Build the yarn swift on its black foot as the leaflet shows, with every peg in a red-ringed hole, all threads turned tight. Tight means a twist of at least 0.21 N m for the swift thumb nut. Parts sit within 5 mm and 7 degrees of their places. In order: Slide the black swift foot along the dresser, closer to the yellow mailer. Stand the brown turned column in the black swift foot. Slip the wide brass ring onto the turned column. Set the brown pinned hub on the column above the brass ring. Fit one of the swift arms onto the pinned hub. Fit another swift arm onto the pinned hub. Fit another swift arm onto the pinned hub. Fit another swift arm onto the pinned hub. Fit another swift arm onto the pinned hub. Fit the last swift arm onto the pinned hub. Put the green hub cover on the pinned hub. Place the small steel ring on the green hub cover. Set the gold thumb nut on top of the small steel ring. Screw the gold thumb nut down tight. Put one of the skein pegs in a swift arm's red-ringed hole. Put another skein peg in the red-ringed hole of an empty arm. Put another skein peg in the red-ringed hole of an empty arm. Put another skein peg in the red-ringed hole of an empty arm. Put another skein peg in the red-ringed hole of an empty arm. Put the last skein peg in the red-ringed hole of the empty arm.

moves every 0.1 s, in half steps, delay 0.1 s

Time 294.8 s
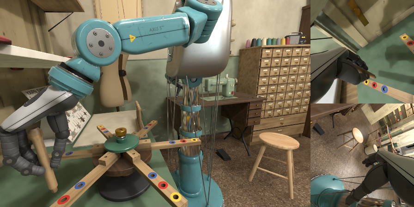C513 R553563539497596472600504503096t515488623i521606624m504606625e570476590 L452539306499600500589501545006t516463624i523441625m506443625e531472355

hold
hold
L504500498
L510502496
L520502491498500502500
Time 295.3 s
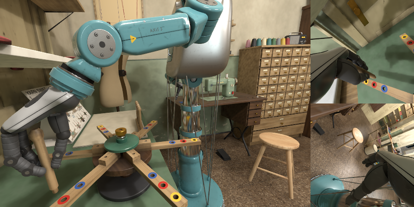C513 R553563539497596472600504503096t515488623i521606624m504606625e570476590 L452539305499600500589501545006t516463624i523441625m506443625e531472355

L526504491496500502500
L522502493496500502500
L514502494t499490497m500506497
L506500498498500500500
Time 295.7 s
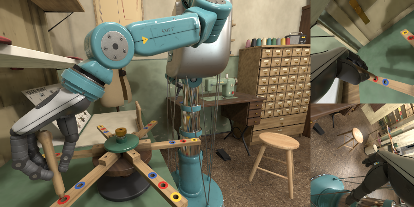C513 R553563539497596472600504503096t515488623i521606624m504606625e570476590 L457540304498600498589503545006t516463624i523441625m506443625e536472354

hold
hold
hold
L500502498
L500506498
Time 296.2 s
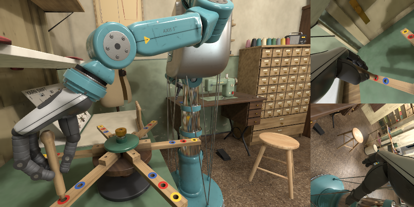C513 R553563539497596472600504503096t515488623i521606624m504606625e570476590 L457540303498600497589503545006t516463624i523442625m506444625e536472354

L500508500
L500510502
L500510502
L500512500
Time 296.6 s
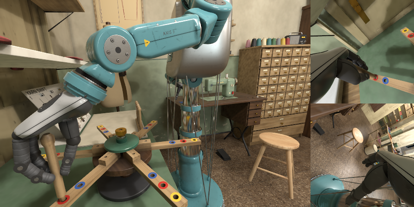C513 R553563539497596472600504503096t515488623i521606624m504606625e570476590 L457541303498600497589503545006t516463624i523442625m506444625e536473355

L500512500
L500512500
L500510500
L500510500
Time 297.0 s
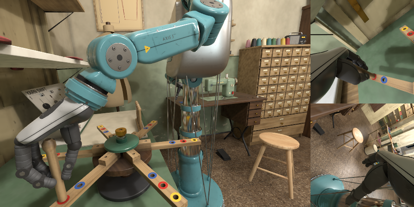C513 R553563539497596472600504503096t515488623i521606624m504606625e570476590 L457544303498600497589503545006t516463624i523442625m506444625e534474356

L502512500
L500500500
hold
hold
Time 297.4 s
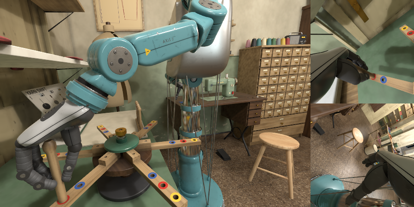C513 R553564539497596472600504503096t515488623i521606624m504606625e570476590 L457544304498600497589503545006t515463624i523442625m506444625e534474356

hold
hold
hold
Lt499491497i500504499m500505498
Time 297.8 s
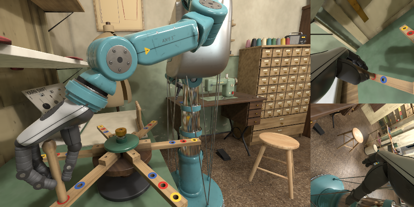C513 R553564539497596472600504503096t515488623i521606624m504606625e570476590 L457544303498600497589503545006t515463624i523442625m506444625e534474356

L502502500t499496499i500502500m500502499
Lt500501500i499500500m500499500
Lt500501500i499499500
Lt500502500i500498500m500498500
